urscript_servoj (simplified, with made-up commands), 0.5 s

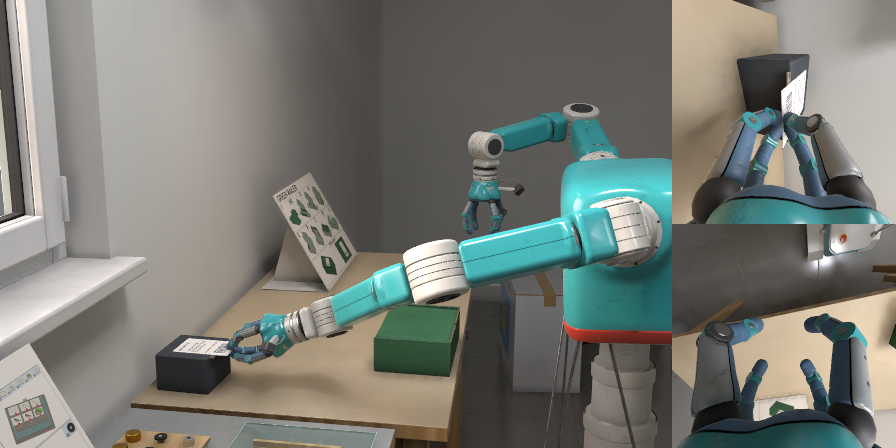R joints 96 106 -90 131 104 -81 7, 325 -400 943, 0 0 -100, 82 58 0, 62, tips 0 -38 123, 37 0 123, 0 38 123, -38 0 123. L joints 76 42 -95 67 2 -37 -26, 750 267 829, 93 2 -36, 25 70 67, 2, tips 0 7 123, 10 0 123, 0 -9 123, -8 0 124. Torso joints 366. Base. Camera 157 1715 1410, 25 -94 -21, -97 -25 -1
right: servoj([1.6842, 1.8469, -1.5738, 2.2893, 1.8229, -1.4053, 0.1297])
right: rq_move(130)
right: set_thumb([0.000, -0.038, 0.123])
right: set_index([0.037, 0.000, 0.123])
right: set_middle([0.000, 0.038, 0.123])
right: set_ring([-0.038, 0.000, 0.123])
left: servoj([1.3330, 0.7397, -1.6613, 1.1632, 0.0396, -0.6439, -0.4540])
left: rq_move(250)
left: set_thumb([0.000, 0.007, 0.123])
left: set_index([0.010, 0.000, 0.123])
left: set_middle([0.000, -0.009, 0.123])
left: set_ring([-0.008, 0.000, 0.124])
set_torso([0.366])
set_base([0.000, 0.000, 0.0000])

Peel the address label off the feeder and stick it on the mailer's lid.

right: servoj([1.6843, 1.8458, -1.5736, 2.2887, 1.8227, -1.4051, 0.1302])
right: set_index([0.038, 0.000, 0.123])
left: servoj([1.3324, 0.7367, -1.6617, 1.1553, 0.0407, -0.6388, -0.4545])
left: rq_move(255)
left: set_thumb([0.000, -0.005, 0.115])
left: set_index([-0.009, 0.000, 0.111])
left: set_middle([0.000, 0.012, 0.111])
left: set_ring([0.015, 0.000, 0.109])
